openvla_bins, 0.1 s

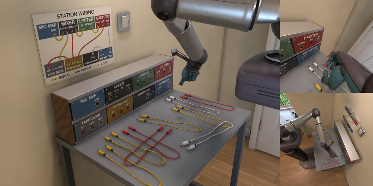R 206 -47 1251, -30 78 55, 35 -44 83, 6, tips 18 32 106, 18 62 107, 6 43 74, -10 40 66, -22 39 60. Base. Camera 594, -3 -91 -41

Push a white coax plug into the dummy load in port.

125 139 136 127 137 136 16 128 128 128 128 128 128 128 128 128 128 128 128 128 128 128 128 128 128
